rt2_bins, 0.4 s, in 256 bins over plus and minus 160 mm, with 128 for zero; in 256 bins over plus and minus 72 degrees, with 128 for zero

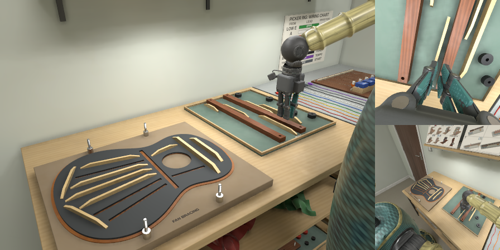R 521 -354 69, 0 0 -100, -21 -98 0, 12. Base. Camera 62 554 501, 66 -60 -45, -68 -73 -2

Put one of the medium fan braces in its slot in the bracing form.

0 129 135 112 128 128 128 227 128 128 128
